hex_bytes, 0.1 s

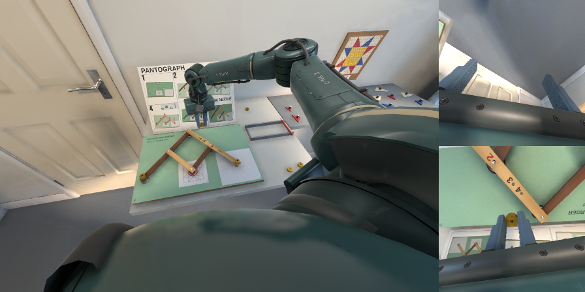R -77 436 513, 0 100 0, -94 0 -35, 20. L -531 204 24, 0 100 0, -82 0 -57, 110. Base. Head -35 49. Camera 533, 0 75 66, 100 0 0

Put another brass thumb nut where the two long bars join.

7488B480A7F8810643FFF800800800800800800000800800800800800
